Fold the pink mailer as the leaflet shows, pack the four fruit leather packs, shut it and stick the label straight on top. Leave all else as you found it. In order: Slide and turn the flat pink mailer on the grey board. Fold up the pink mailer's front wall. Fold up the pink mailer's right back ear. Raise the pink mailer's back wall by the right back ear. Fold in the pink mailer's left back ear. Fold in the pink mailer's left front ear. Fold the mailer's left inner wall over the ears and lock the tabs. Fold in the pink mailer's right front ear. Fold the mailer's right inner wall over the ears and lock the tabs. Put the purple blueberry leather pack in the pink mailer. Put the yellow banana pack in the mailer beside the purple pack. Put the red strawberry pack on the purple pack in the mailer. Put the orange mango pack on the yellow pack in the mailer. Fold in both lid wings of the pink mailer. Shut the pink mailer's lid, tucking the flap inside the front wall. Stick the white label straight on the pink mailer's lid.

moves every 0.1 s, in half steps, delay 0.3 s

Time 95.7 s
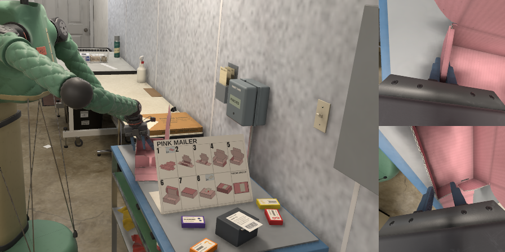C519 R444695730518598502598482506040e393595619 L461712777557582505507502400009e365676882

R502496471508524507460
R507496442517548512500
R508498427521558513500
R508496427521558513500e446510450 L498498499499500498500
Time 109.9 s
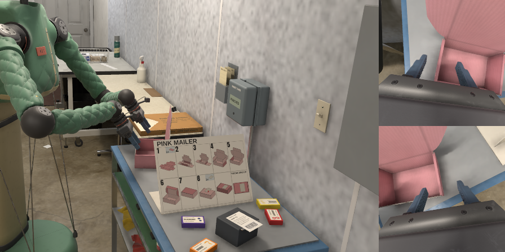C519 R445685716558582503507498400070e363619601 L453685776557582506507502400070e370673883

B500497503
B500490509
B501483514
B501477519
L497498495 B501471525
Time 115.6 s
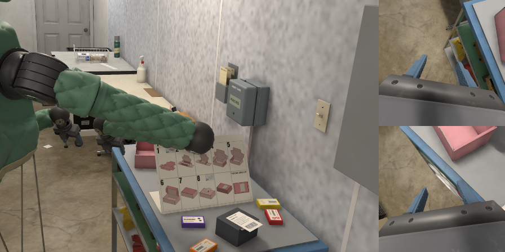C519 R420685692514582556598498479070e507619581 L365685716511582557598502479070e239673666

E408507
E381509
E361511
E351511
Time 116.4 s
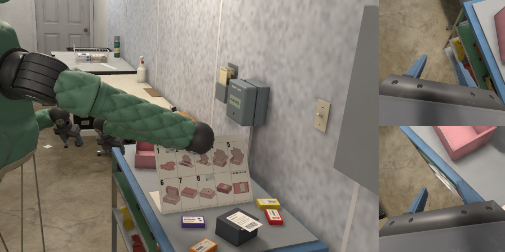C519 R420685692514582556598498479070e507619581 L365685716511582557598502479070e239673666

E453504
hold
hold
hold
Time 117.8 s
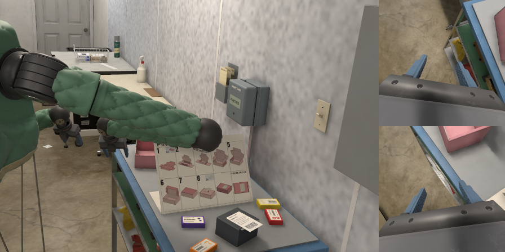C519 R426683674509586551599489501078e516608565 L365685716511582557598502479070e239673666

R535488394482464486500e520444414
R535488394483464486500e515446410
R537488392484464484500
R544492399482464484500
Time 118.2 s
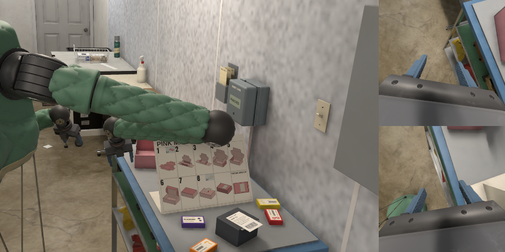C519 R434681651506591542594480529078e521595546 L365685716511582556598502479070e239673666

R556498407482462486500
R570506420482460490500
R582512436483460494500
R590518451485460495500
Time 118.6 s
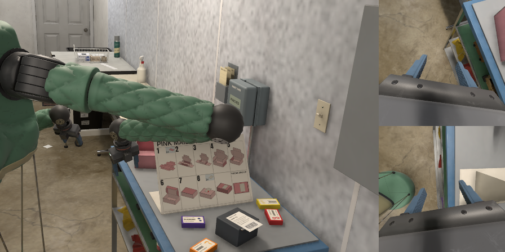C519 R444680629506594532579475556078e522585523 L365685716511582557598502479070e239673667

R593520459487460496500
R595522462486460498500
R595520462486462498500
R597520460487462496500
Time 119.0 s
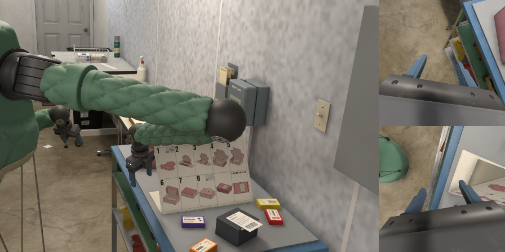C519 R463683616502597523557480580078e519577503 L365685716511582557598502479070e239673667

R595520460487460496500
R598522458487460496500
R598522458487460496500
R597520460487460496500
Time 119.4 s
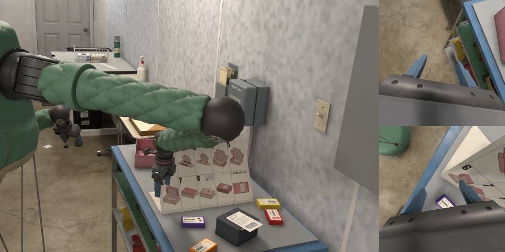C519 R482688609499599514534487593078e516574495 L365685716511582556598502479070e239673667

R592518463487464496500
R554510478492478498500
hold
R496496499
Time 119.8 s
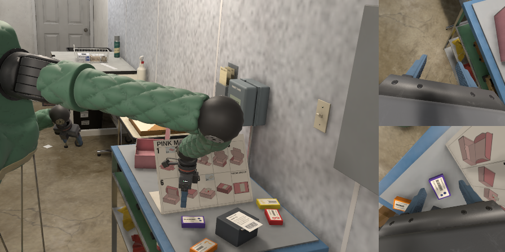C519 R506694599499600502501498600078e515572491 L365685716511582557598502479070e239673667

hold
hold
hold
R498530499
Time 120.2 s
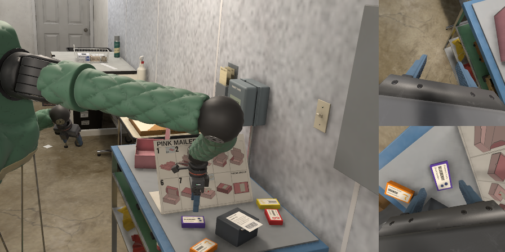C519 R511695597499600500494500600078e515572490 L365685716511582557598502479070e239673666

R499560497
R499568497e518520548
R498560499
R497550501
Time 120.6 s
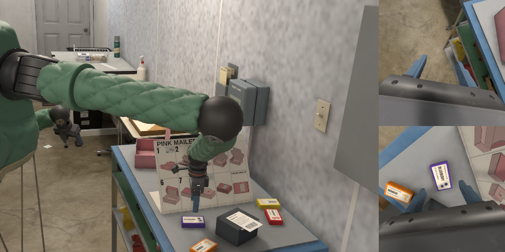C519 R511697597499600500494500600078e515572492 L365685716511582557598502479070e239673666

R495540496
R497520497
hold
hold
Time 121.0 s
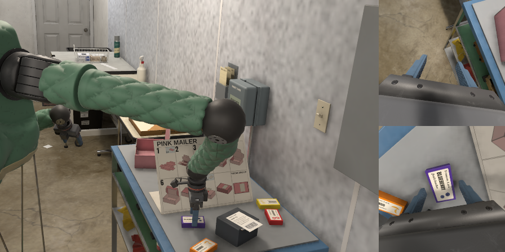C519 R511713597499600500494500600078e518577501 L365685716511582556598502479070e239673666

hold
hold
hold
hold
R500496500
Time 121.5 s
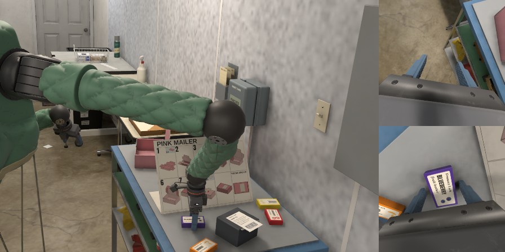C519 R511715597499600500494500600078e518577501 L365685716511582557598502479070e239673666

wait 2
R496496499
hold
R498496499500498500460
R498496499500498500460
R498496499500500500460
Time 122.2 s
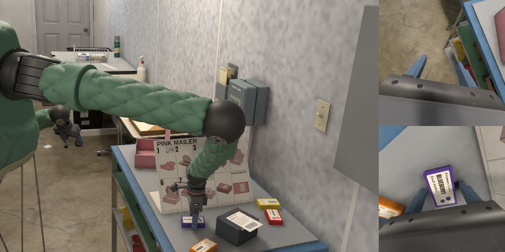C519 R511715597499600500494500600078e518577501 L365685716511582557598502479070e239673666

R496496499500500500460
R496496499501500498490
R498496499501500498490
R498472499500500500490
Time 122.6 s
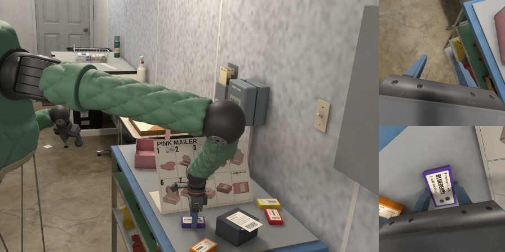C519 R511715597499600500494500600053e518577501 L365685716511582557598502479070e239673666

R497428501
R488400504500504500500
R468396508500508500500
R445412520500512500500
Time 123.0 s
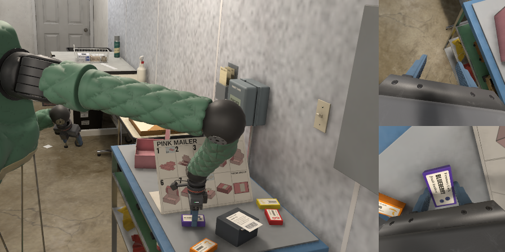C519 R511708597500600500494500600053e517575497 L365685716511582556598502479070e239673666

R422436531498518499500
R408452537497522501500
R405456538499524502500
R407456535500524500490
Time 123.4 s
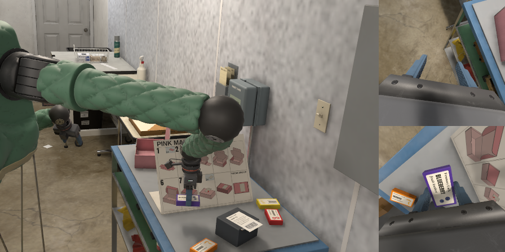C519 R500690601500600500503500600053e516572493 L365685716511582557598502479070e239673666

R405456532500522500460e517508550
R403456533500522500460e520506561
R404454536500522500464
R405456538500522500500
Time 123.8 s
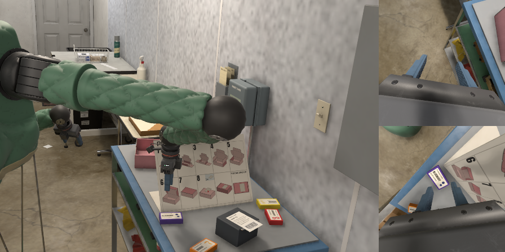C519 R482682609500600500519500598043e518574499 L365685716511582556598502479070e239673667

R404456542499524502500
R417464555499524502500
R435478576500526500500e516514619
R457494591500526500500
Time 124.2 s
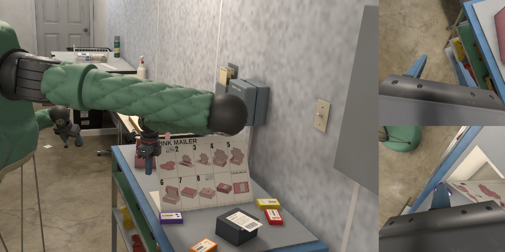C519 R459671618500600500538500593000e522576517 L365685716511582557598502479070e239673667

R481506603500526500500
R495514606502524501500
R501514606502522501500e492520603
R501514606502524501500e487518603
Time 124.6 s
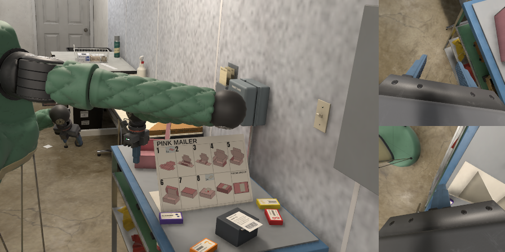C519 R450670637500600499555501583000e524580542 L365685716511582556598502479070e239673667

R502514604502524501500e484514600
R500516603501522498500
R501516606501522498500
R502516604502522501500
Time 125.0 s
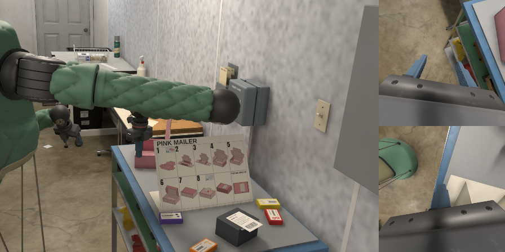C519 R451673658499600500568501573000e523583558 L365685716511582557598502479070e239673666

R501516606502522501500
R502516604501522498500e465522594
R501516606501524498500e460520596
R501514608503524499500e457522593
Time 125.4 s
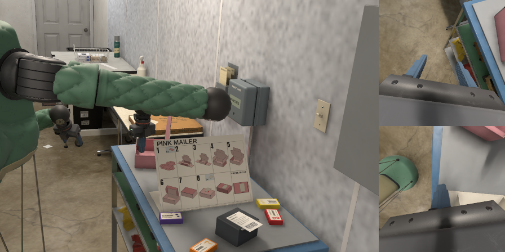C519 R452678685499600500580501559000e517588582 L365685716511582557598502479070e239673666

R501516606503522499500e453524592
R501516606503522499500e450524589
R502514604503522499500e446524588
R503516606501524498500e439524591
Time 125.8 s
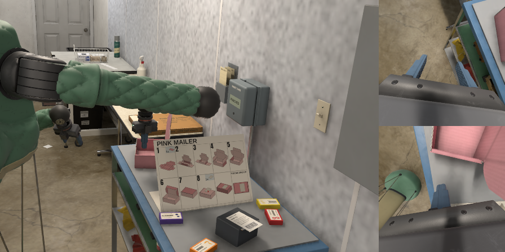C519 R452682708500600500590501544000e508592600 L365685716511582557598502479070e239673666

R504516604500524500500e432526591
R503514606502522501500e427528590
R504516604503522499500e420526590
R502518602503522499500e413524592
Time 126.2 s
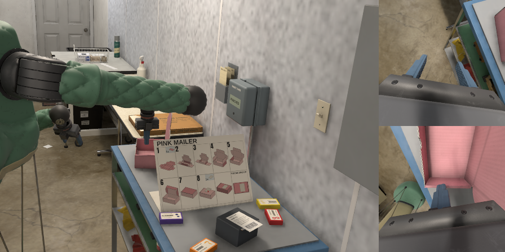C519 R453687732499600499596501528000e497596618 L365685716511582557598502479070e239673666

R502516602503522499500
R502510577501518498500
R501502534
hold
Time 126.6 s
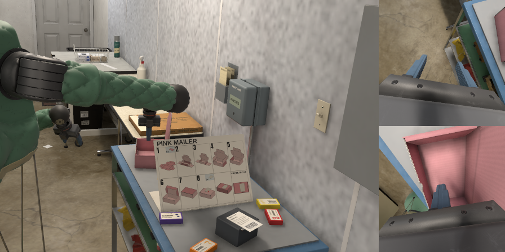C519 R454691756499600500599501511000e480600636 L365685716511582556598502479070e239673666

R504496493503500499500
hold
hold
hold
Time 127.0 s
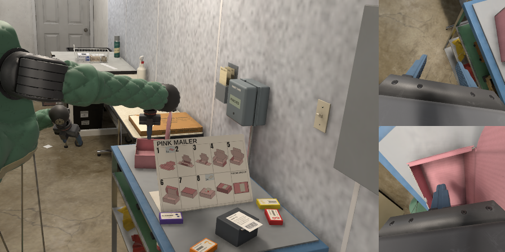C519 R454692760500600500600500507000e476601639 L365685716511582556598502479070e239673666

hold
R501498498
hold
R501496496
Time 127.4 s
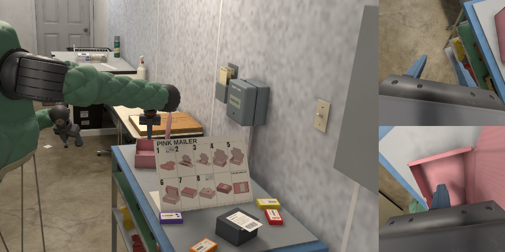C519 R454692760500600500600500507000e476601639 L365685716511582556598502479070e239673666

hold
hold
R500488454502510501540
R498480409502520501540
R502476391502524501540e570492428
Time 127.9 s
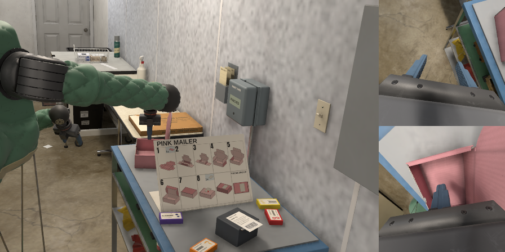C519 R454692760500600500600500507000e476601639 L365685716511582556598502479070e239673666

R497476394501522503540e560490433
R497476394501522503540e556492432
R495478393499524502540e553496429
R496478398499524502540e546498431
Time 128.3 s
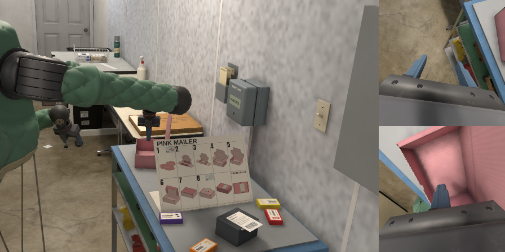C519 R454688743500600502600500493000e493598622 L365685716511582557598502479070e239673666

R496478396499524502540e545494426
R496476396501524503532
R495476393501524503500
R494478395499524502500
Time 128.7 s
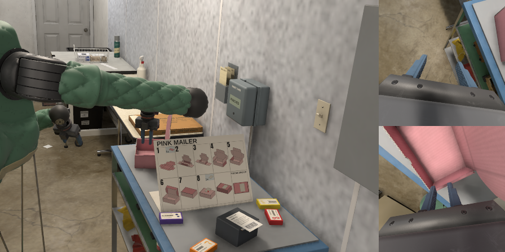C519 R453684720499600503597501476049e506595605 L365685716511582556598502479070e239673666

R496478396499524502500e530492428
R495478393499524502500e529488423
R494476395499522502500e525492424
R494476395499524502500e524492420
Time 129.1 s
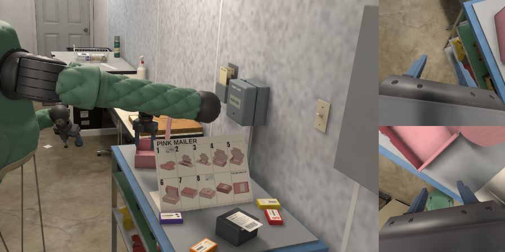C519 R453679697499600504591503458070e515593585 L365685716511582557598502479070e239673666

R494478395501524503500e520490418
R494478397501522503500e517492417
R496478398499522502500e514488418
R494478395499524502500e512488413
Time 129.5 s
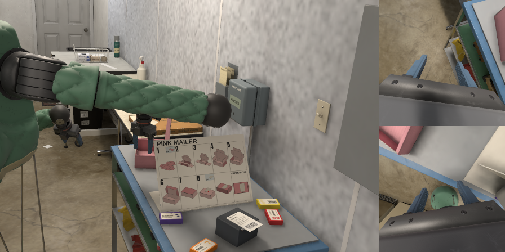C519 R452675675499600505582504443070e520590566 L365685716511582556598502479070e239673666

R496478398500524500500e510484413
R501484399500524500500e506482411
R510490398499524502500e501484401
R527506406501526503500e496482398
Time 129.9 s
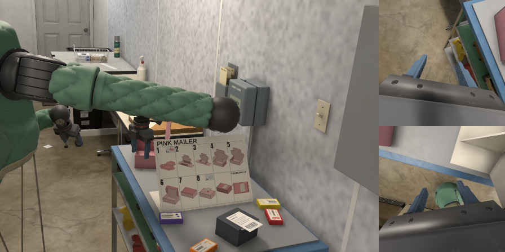C519 R452670652498600507571506429070e523587545 L365685716511582557598502479070e239673666

R544522416501526503500e492478401
R556536426499524502500
R564544435499524502500
R565546441501522503500
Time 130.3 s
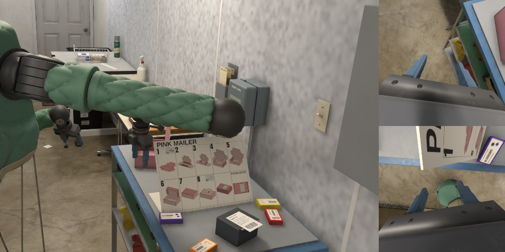C519 R455670633499600508557507418070e523583527 L365685716511582556598502479070e239673666

R566546440501522503500
R565544437501524503500
R567544438502524501500
R566544440502522501500
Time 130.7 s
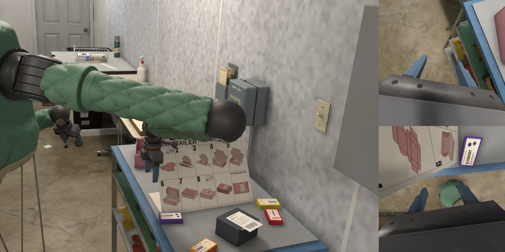C519 R471681616498600509540509409070e519578503 L365685716511582556598502479070e239673667

R561544442501522503500
R537524464
R513506487500504500500
hold
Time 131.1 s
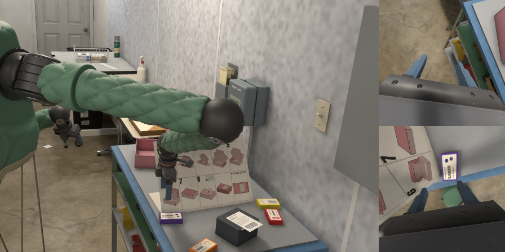C519 R486691603498599510523510403070e515573491 L365685716511582557598502479070e239673667

hold
R496496499
hold
hold
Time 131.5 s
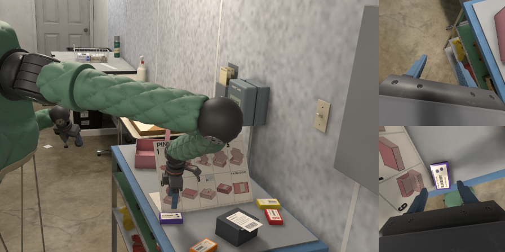C519 R489694600498599510519511402070e515572490 L365685716511582556598502479070e239673667

R494496498
hold
hold
hold
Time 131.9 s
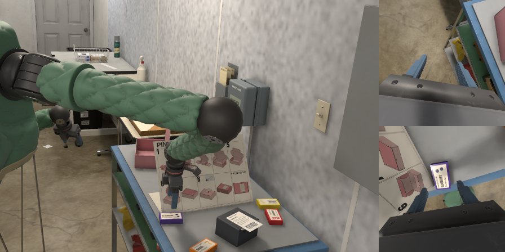C519 R489694600498599510519511402070e514572490 L365685716511582557598502479070e239673667

R497500501499472497540
R497504501497444495500
R497506501497436495500
R497506501497434495500
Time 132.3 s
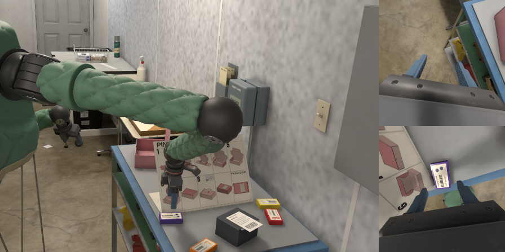C519 R489694600498599510522510403070e514572490 L365685716511582557598502479070e239673667

R497506501497434497500
R497506501497434497500
R497506501497434495500
R497506501497434495500
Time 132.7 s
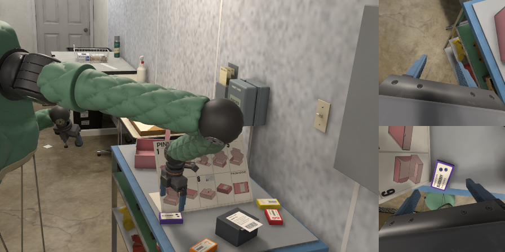C519 R489696601497600506570507429110e516574493 L365685716511582557598502479070e239673667

R498504499497434495500
R498506499497434495500e508508521
R497506501497436495500
R497510501497440495500
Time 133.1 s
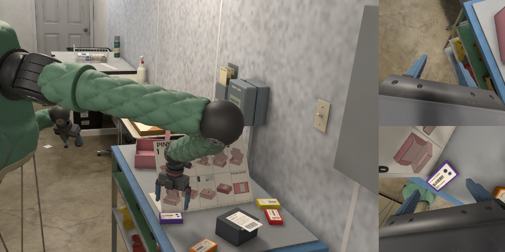C519 R489698601498600503596503473110e516576496 L365685716511582557598502479070e239673667

R496536499497462497500
R498560499498486499500
R499564502
R498556499
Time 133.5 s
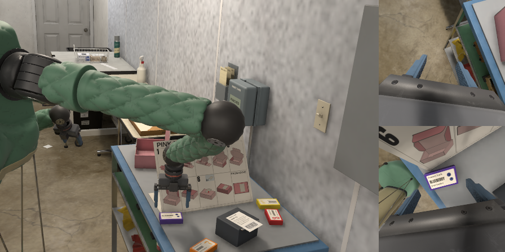C519 R489703601500600500599500514110e518578500 L365685716511582557598502479070e239673667

R496530499
hold
hold
hold
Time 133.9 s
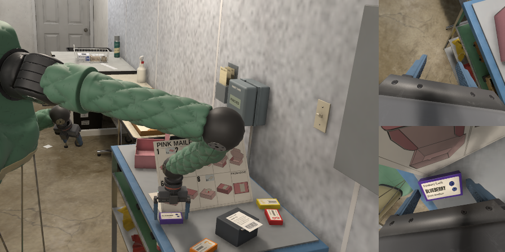C519 R489715602499600500599501514110e519583505 L365685716511582556598502479070e239673667

hold
R499498502
hold
hold
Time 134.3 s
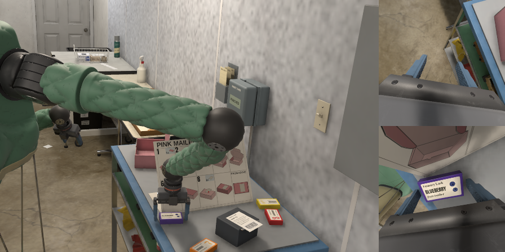C519 R489715601500600500599500514110e519583505 L365685716511582557598502479070e239673667

hold
R498496499500500500460
R498496499500500500460
R498496499500500500460
R498496499500500500460
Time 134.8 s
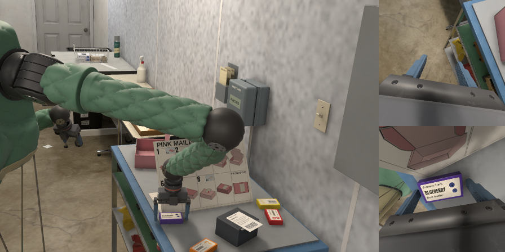C519 R489715602500600500599500514110e519584505 L365685716511582557598502479070e239673667

R498496499501500498460
R496496499501500498490
R496490499500500500490
R498452499500500500490
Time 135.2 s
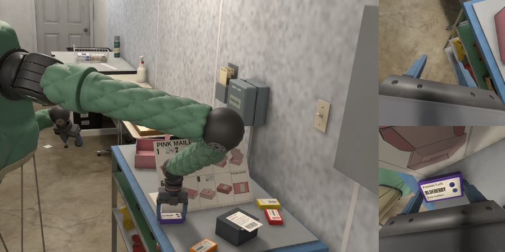C519 R489715602500600500599500514089e519584505 L365685716511582557598502479070e239673667

R498410499
R492394506
R486392518
R477400532
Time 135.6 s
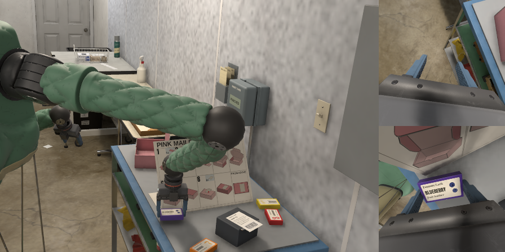C519 R489705602500600500599500514089e518580501 L365685716511582556598502479070e239673667

R472404541
R468408546500502500500e510494528
R469410549
R469406549
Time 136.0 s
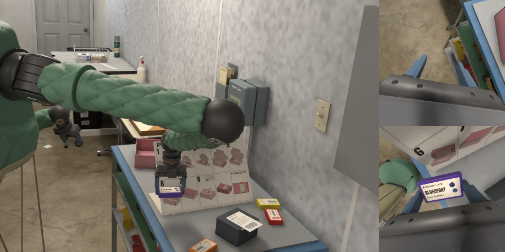C519 R485683608500600500599500514089e517575498 L365685716511582557598502479070e239673667

R467408544
R466408546
R468408546500502500500
R468410546
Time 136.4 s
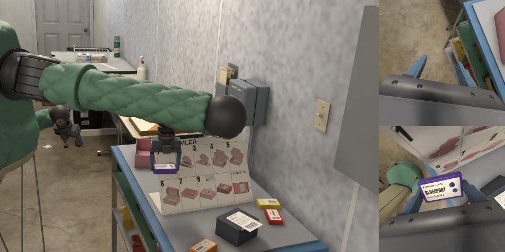C519 R479663619500600501599500513089e519574504 L365685716511582557598502479070e239673667

R468408546e514488561
R467408550
R469416555
R470444572500502500500
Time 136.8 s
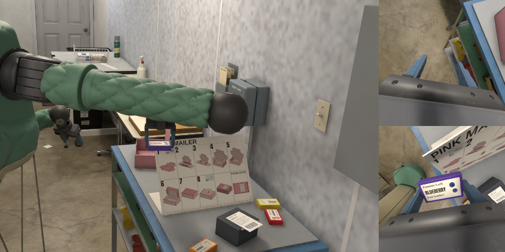C519 R472644629500600500599500512089e522573515 L365685716511582557598502479070e239673666

R473478588
R480510594
R488534593500502500500
R489546593e496524604
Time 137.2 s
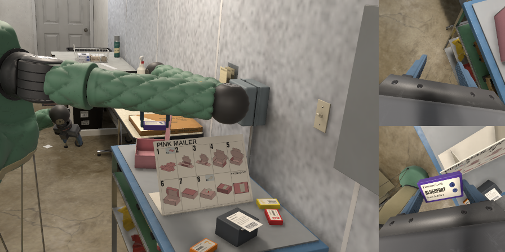C519 R466632645500600500599500511089e524572534 L365685716511582557598502479070e239673666

R488546589e490524600
R490546589e488526595
R489548591
R489548591503502499500
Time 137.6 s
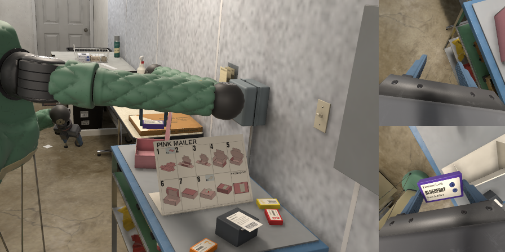C519 R464641666499600499599501510089e524577555 L365685716511582557598502479070e239673667

R491548592
R492548590
R491548592e468528593
R492548590e463526593
